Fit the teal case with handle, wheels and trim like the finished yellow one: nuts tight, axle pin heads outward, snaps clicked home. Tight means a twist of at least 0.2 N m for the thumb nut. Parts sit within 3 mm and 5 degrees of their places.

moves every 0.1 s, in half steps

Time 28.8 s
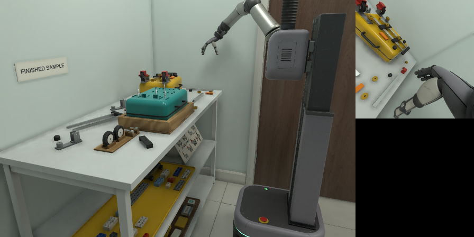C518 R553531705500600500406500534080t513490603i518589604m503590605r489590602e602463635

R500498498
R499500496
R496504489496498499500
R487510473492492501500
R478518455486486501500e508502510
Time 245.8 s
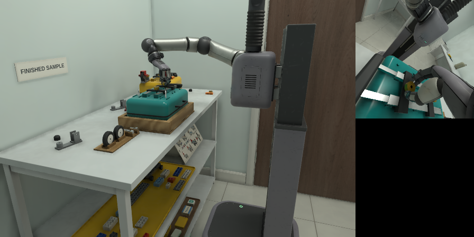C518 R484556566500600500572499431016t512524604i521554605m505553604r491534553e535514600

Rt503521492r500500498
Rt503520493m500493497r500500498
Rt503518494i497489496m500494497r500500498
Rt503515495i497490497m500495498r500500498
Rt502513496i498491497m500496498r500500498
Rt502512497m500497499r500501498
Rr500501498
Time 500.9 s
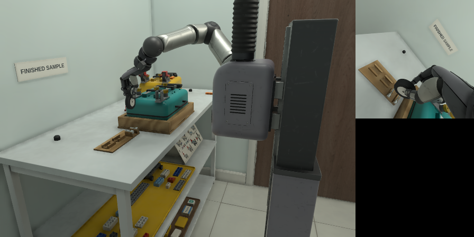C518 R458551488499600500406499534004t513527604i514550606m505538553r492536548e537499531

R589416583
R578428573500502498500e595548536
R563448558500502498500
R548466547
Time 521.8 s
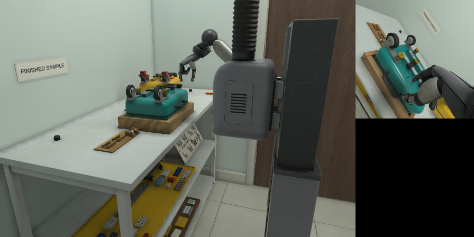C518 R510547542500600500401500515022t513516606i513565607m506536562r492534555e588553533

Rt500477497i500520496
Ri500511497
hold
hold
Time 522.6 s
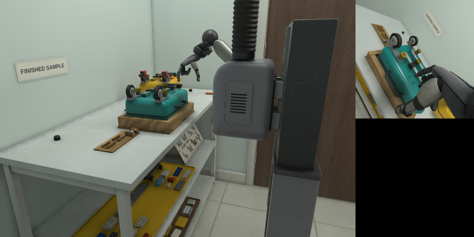C518 R512548541502600499400503508047t512497603i512578602m506536562r492534555e588554533

R584542487489422472500t501513488i501489489e529500483
R599550483490408466500t501511490i501490495e544480480
R606556478495402462500t501510496i501490499e555462475
R606574476499404463500t501509498i501495500e563458467
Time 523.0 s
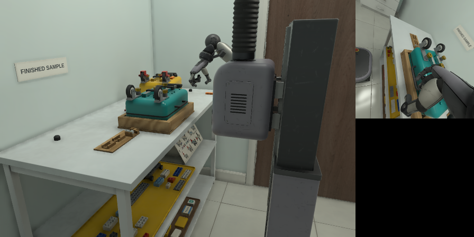C518 R528556539521598499410519462023t514514591i514562591m506536562r492534555e594552529

R604594476501408464500t500504500i500496500e569454458
R594618476502422468500i500498500e570446450
R579634478501438474500e561432452
R565646477500452478500t500502500e543442463
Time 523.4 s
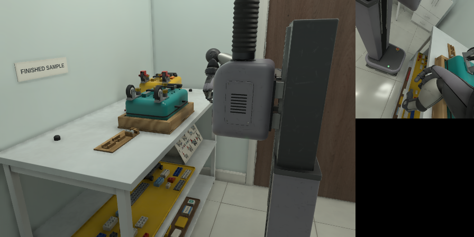C518 R545574536537592514442534426017t514518591i514559591m506536562r492534555e606544522

R555654479497462481500t500501499i500498499
R548658480497470483500t500502500i500501500
R546660480499472484500i500501500
R544660480501474484500
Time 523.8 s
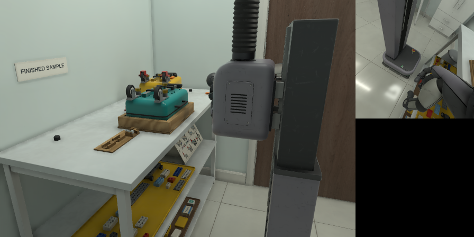C518 R553597533542589519459538417015t514520591i514558591m506536562r492534555e608539520

R544658480501474486500
R542654481501474486500
R542644481501476486500e444512549
R533618486502480488500
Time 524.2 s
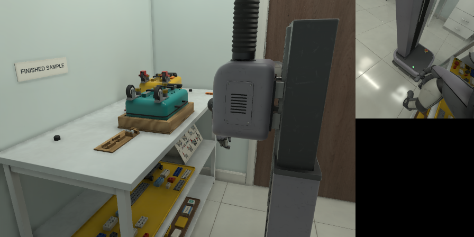C518 R561627530547584527478541411015t514520591i514559591m506536562r492534555e601539527

R526586489501486492500
R516550493
hold
hold
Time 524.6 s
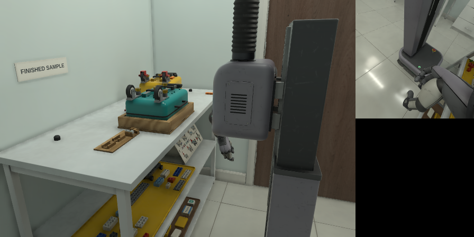C518 R564638529548582530485542411015t514520591i514559591m506536562r492534555e595540531

hold
hold
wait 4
R491512480498504500500
R482526456496512501500
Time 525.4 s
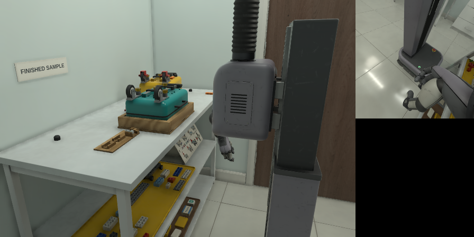C518 R564638528548582530484542410015t514520591i514559591m506536562r492534555e594540532

R469546425491520503500
R459560399487528504500
R456570384485532505500
R456572382485536505500
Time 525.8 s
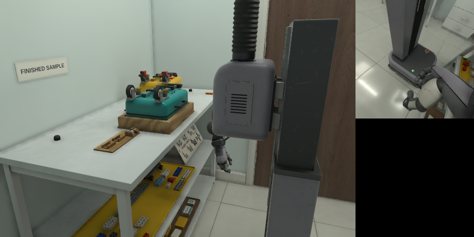C518 R559646516550584520474537411015t514520591i514559591m506536562r492534555e579541539

R457574380484536507500e324538527
R457576376484538507500e353566502
R456576370484538509500
R456572364484538511500
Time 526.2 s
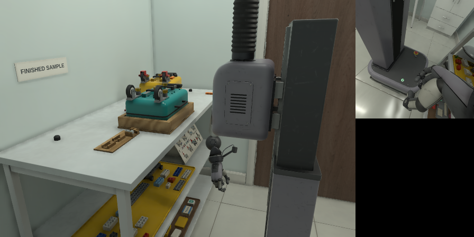C518 R551660493549587500452527416015t514520591i514559591m506536562r492534555e552550542

R458562360485538514500
R461552357487540514500
R466538352489542514500
R468526350492544513500
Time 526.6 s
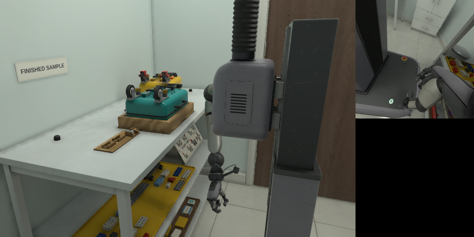C518 R544670470541590483433517427015t514520591i514559591m506536562r492534555e538565535

R472516349494544513500e450586428
R476510349496544513500e473588424
R477508347496544513500e491592417
R477508347498542514500e500594409
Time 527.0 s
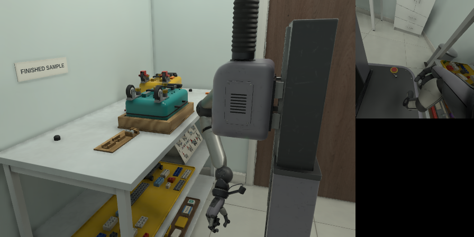C518 R540673444529591471416509446015t514520591i514559591m506536562r492534555e531579522

R477506356498540514500
R481506369499538514500
R485502394498532510500
R488502419499524508500
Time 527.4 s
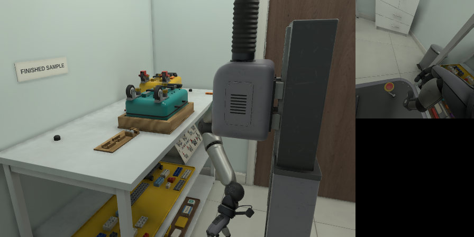C518 R536674422515593465406502465015t514520591i514559591m506536562r492534555e533593506

R492500452499514504500
hold
hold
hold
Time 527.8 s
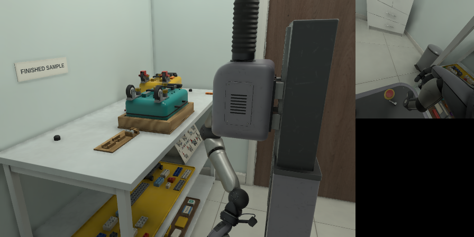C518 R535674416511593464404500471015t514520591i514559591m506536562r492534555e534596501

hold
R500502500
R500512500e506512501
R500526500e506526501
R498540500e504542501
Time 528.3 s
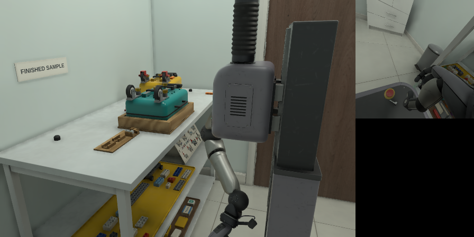C518 R535677416511593464404500471015t514520591i514559591m506536562r492534555e535598501

R500554500e502552498
R500566500e501558494
R500564498e501558494
R500558498e501556496
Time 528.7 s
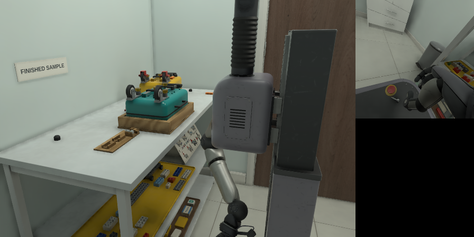C518 R535687416511593464404500471015t514520591i514559591m506536562r492534555e535606501

R500554498e500554498
R500554500e500554500
R500554500e500554500
R500554500e500554500
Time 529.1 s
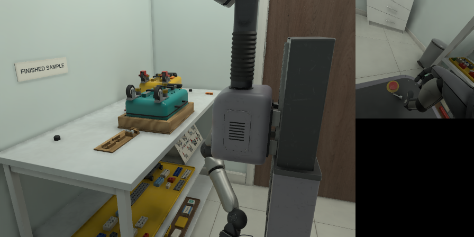C518 R535695416511593464404500471015t514520591i514559591m506536562r492534555e535616500

R500552500e500554500
R500550500e500554500
R500550500e500554500
R498552500e500554500
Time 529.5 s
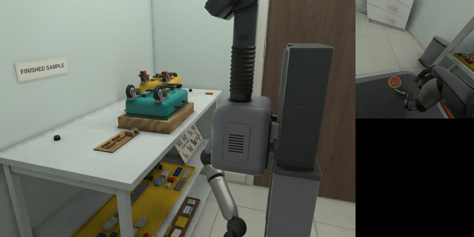C518 R535705416511593464404500471015t514520591i514559591m506536562r492534555e535624500

R498552500e500554500
R498550500e500554502
R500540500e499552506
R500528500e499538504
